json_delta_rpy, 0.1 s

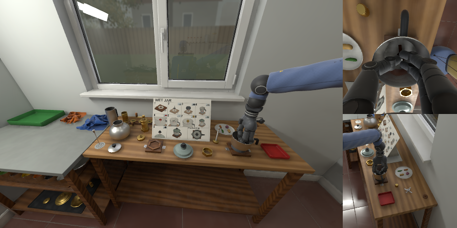R 601 -544 82, -1 0 -100, -97 25 1, 0, tips 0 -8 175, 15 8 178, -15 11 178. Base. Camera 143 -23 577, 86 -15 -49, -17 -98 0

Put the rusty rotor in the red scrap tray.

{"arm": {"position": {"x": 0.0, "y": 0.0, "z": 0.8}}}
